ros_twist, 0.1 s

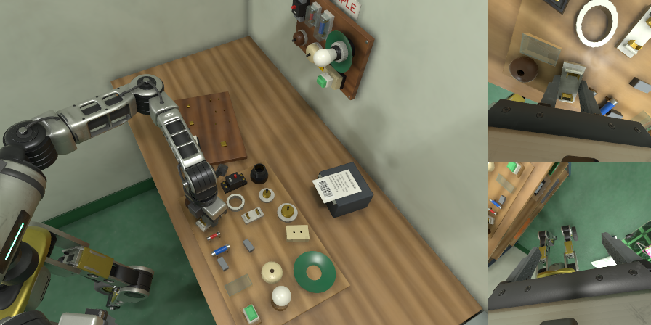R 353 -196 331, 0 0 -100, 0 -100 0, 110. L 430 206 31, 0 0 -100, 78 -63 0, 33. Base. Camera 576 -224 933, -6 57 -82, 100 9 -1

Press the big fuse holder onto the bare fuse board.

right_twist: {linear: {x: 0.000, y: 0.000, z: 0.000}, angular: {x: 0.00, y: 0.00, z: 0.00}}
right_gripper: {position: 0.110}
left_twist: {linear: {x: -0.003, y: 0.074, z: 0.128}, angular: {x: 0.00, y: 0.00, z: -0.13}}
left_gripper: {position: 0.000}
cmd_vel: {linear: {x: 0.000, y: 0.000}, angular: {z: 0.00}}
